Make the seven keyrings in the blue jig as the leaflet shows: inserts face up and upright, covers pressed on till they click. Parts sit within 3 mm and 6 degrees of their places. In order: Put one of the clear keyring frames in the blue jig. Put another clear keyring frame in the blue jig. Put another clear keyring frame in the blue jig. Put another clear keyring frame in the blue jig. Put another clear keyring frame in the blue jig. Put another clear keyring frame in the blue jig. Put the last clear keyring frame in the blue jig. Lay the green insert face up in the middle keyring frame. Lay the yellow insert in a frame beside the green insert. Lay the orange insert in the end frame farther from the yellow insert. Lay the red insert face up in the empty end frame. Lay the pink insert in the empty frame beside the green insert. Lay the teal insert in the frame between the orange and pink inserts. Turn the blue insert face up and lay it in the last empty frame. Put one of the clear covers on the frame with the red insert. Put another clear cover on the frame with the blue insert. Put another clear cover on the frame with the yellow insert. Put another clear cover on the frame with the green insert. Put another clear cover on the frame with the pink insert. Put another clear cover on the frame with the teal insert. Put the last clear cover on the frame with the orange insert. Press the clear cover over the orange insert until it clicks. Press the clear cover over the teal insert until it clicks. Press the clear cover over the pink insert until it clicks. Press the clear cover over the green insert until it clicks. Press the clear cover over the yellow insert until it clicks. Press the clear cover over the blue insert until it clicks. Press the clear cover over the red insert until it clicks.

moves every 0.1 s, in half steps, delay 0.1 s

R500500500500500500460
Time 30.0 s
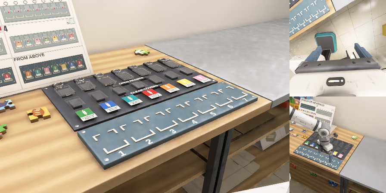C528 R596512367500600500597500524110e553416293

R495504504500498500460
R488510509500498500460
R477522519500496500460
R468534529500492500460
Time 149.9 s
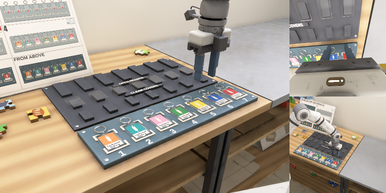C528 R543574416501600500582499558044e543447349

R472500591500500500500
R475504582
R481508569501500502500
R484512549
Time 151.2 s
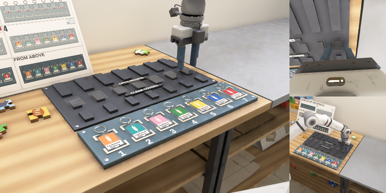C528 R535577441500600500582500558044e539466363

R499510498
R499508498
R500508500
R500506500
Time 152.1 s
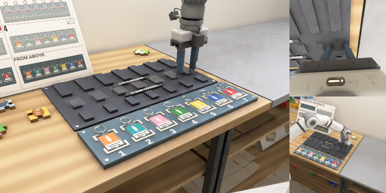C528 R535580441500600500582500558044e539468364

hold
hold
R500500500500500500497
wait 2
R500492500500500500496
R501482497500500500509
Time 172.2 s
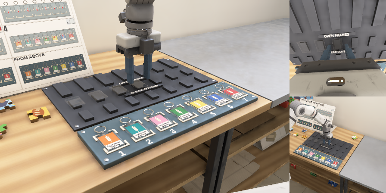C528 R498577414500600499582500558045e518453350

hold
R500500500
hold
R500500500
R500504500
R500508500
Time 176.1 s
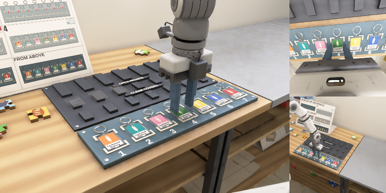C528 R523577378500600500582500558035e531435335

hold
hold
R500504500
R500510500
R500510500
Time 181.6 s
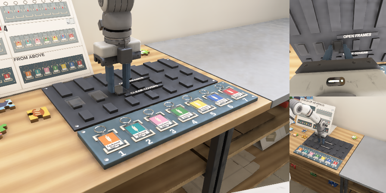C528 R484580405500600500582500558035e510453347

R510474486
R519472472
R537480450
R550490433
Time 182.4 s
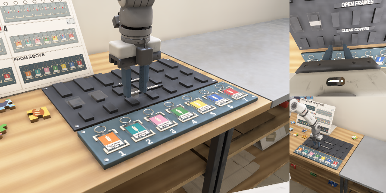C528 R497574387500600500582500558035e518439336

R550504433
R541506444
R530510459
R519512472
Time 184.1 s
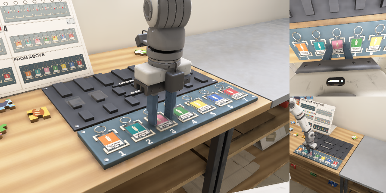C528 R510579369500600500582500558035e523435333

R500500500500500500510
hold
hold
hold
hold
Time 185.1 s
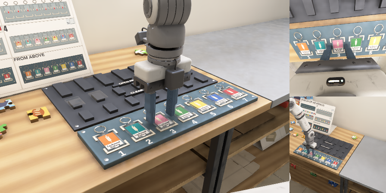C528 R510577369500600500582500558045e523434331

R442482540
R429494550
R421500557
R419500557
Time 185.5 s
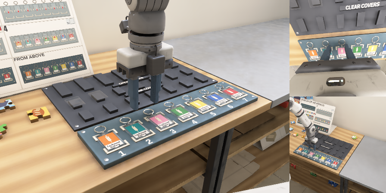C528 R499573376500600500582500558045e518435331

R420500555
R422500554
R431504549
R440508541
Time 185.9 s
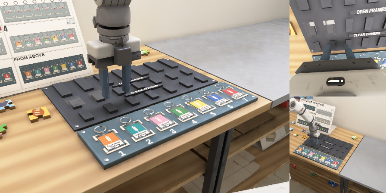C528 R483574389501600499582500558045e510443336

R458512530
R471514519
R484512510
R493506505
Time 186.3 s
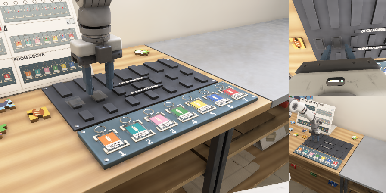C528 R473576396500600499582500558045e505449340

hold
R500500500
R500500500
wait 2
R500504500
R500508500
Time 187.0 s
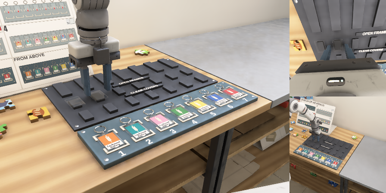C528 R472577396500600500582500558045e504450341

R500510500
R500508500
R500506500
R500504500
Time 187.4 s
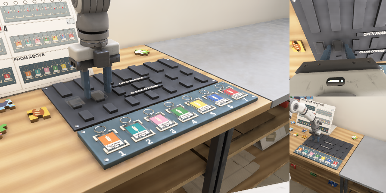C528 R472579396500600500582500558045e503451342

hold
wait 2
R500500500500500500489
hold
hold
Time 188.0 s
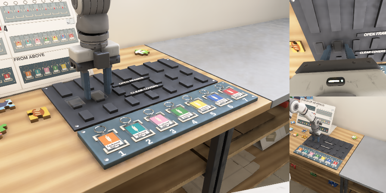C528 R472580396500600500582500558045e503452342

hold
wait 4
R502492499
R503482497
R510474486
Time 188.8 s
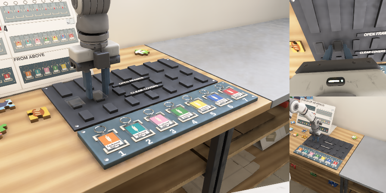C528 R472579396500600500582500558035e503451342

R519472472
R537480450
R550490433
R555498424
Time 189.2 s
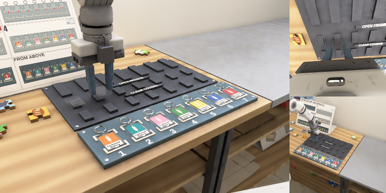C528 R476574390500600500582500558035e507445337

R555500422
R555500422
R555500424
R550502433
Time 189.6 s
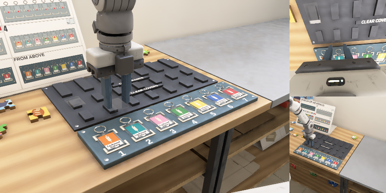C528 R487574374500600500582500558035e512437330

R541506444
R530510459
R520512473
R512510485
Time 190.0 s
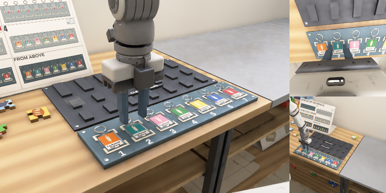C528 R496575362500600500582500558035e516433326

R505508492
hold
hold
hold
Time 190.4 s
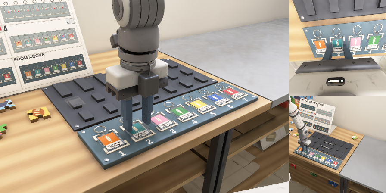C528 R498577359500600500582500558035e515433326

R500504500
R500510500
R500510500
R500506500
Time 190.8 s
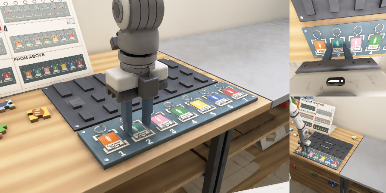C528 R498578359500600500582500558035e515434327

hold
R500502500
R500502500
hold
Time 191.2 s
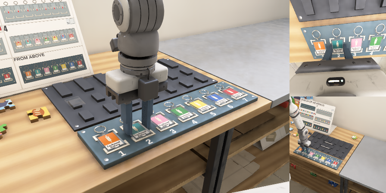C528 R498579359500600500582500558035e515434328

hold
R500500500500500500510
hold
hold
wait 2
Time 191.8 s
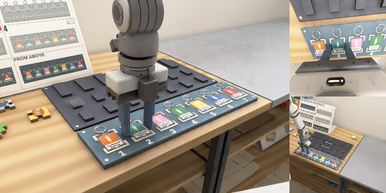C528 R498579360500600500582500558045e514434328

hold
R500490500
R498480501
R484472510
R464474524
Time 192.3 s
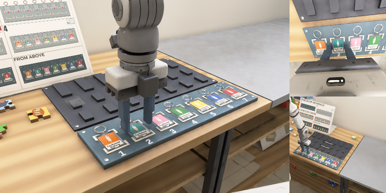C528 R497576360500600500582500558045e515433326

R442484540
R427494550
R421500557
R421500557
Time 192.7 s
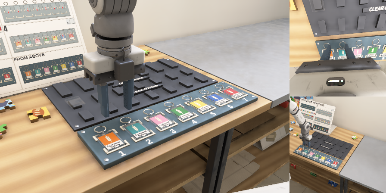C528 R484573369500600500582500558045e511435326

R420500555
R422500554
R431504549
R440508541
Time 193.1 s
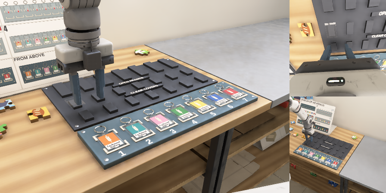C528 R468574381501600499582500558045e503442332

R457512528
R471514519
R484510510
R491506505
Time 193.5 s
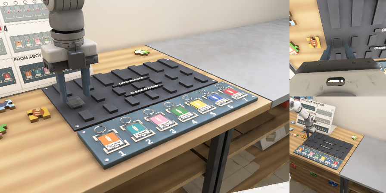C528 R460576387500600499582500558045e498449336

hold
hold
hold
R500504500
R500508500
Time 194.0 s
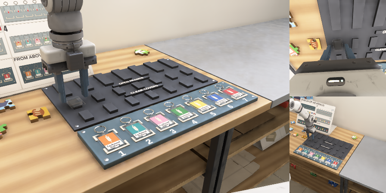C528 R459577387500600500582500558045e497450336

R500510500
R500508500
R500506500
R501504502
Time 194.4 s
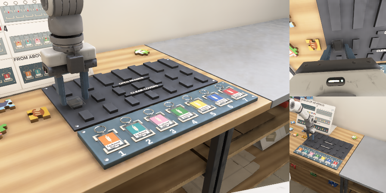C528 R459579387500600500582500558045e496451337

hold
R500500500
hold
hold
R500500500500500500489
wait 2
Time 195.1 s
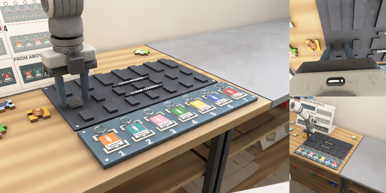C528 R459579387500600500582500558045e496451337

hold
hold
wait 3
R500492500
R503482497
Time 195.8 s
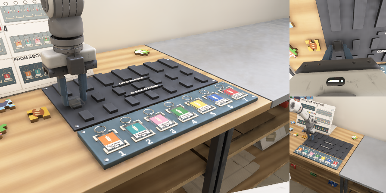C528 R459580387500600500582500558035e496451337

R510474486
R521472471
R537482450
R550490433
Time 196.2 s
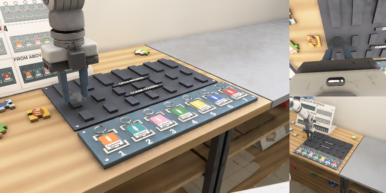C528 R461575384500600500582500558035e499447334

R555496424
R555498422
R555500422
R555502424
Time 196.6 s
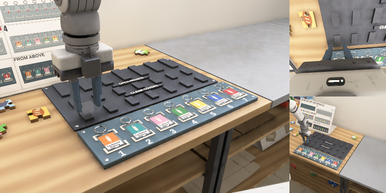C528 R472574369500600500582500558035e504438327

R550504433
R541506444
R530510459
R520512473
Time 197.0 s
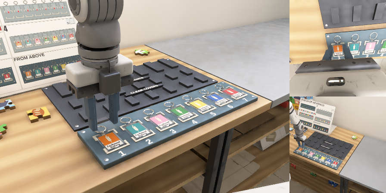C528 R482575355500600500582500558035e508433321

R512510485
R505508492
hold
hold
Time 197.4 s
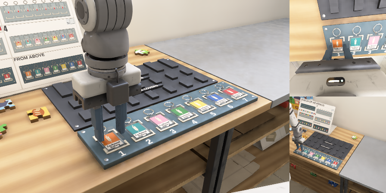C528 R485577351500600500582500558035e508433321

hold
R500504500
R500510500
R500510500
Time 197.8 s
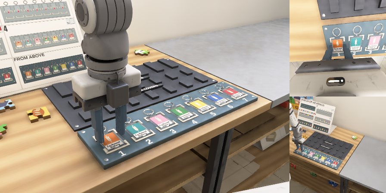C528 R485578351500600500582500558035e507433321

R500506500
hold
R500502500
hold
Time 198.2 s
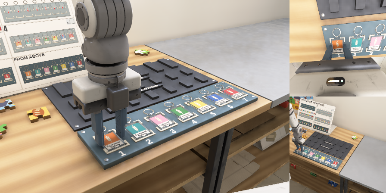C528 R485579351500600500582500558035e507434322

hold
hold
R500500500500500500510
hold
hold
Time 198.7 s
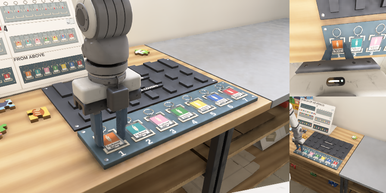C528 R485579351500600500582500558042e506434322

hold
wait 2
R500496500
R500492500
R502492499
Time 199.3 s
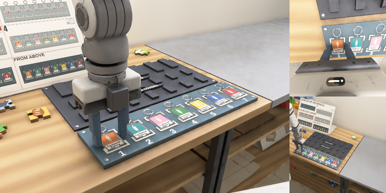C528 R485579351500600500582500558045e507434322

R502492499
hold
hold
hold
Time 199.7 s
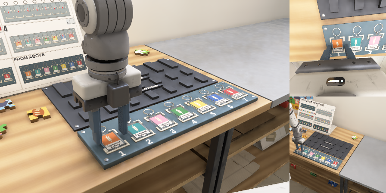C528 R485577351500600500582500558045e507433321

R500500500500500500466
hold
hold
hold
hold
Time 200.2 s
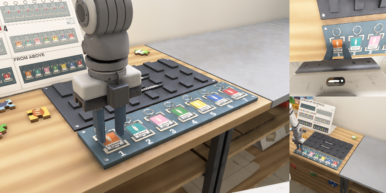C528 R485577351500600500582500558025e507433321

hold
hold
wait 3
R500506500
R500512500
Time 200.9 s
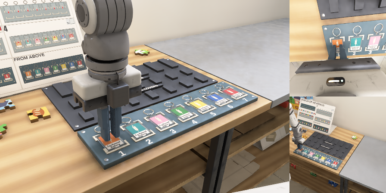C528 R485578351500600500582500558011e507433321

R500514500
R500514500
R500516500
R500518500
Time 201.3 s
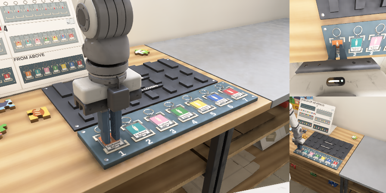C528 R485579351500600500582500558011e506434322

R500518500
hold
hold
R500504500
R503492503
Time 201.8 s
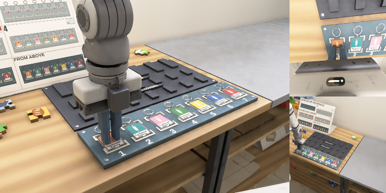C528 R485579351500600500582500558011e506434322

R523484517
R543480531
R552488538
R547496536
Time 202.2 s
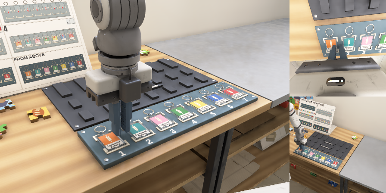C528 R491576355500600500582500558011e511433323

R532504524
R520510514
R508514505
R503514501
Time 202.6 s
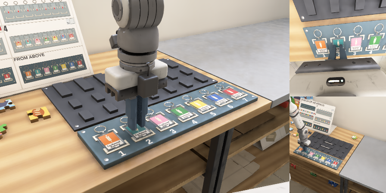C528 R498578359500600499582500558011e515433326

R500514500
R500514500
R500516500
R500518500
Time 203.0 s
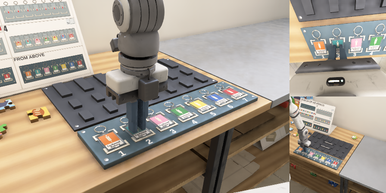C528 R498579360500600500582500558011e514434328

R500518500
hold
hold
R500504500
R503492503
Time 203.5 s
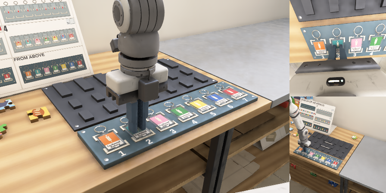C528 R498579359500600500582500558011e514434328

R523484517
R545480530
R552488538
R547496536
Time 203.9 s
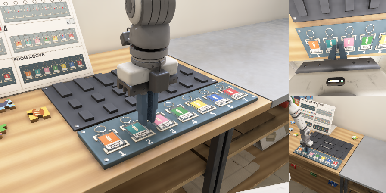C528 R504576364500600500582500558011e519433328

R534506524
R519510512
R507514506
R501514502
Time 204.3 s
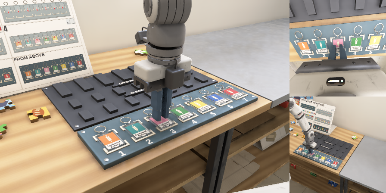C528 R510578368500600499582500558011e523434331

R500514500
R502512499
R502516499
R500518500
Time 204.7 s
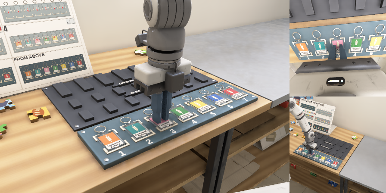C528 R510579368500600500582500558011e523435333

R502518499
hold
hold
R502504499
R505490502
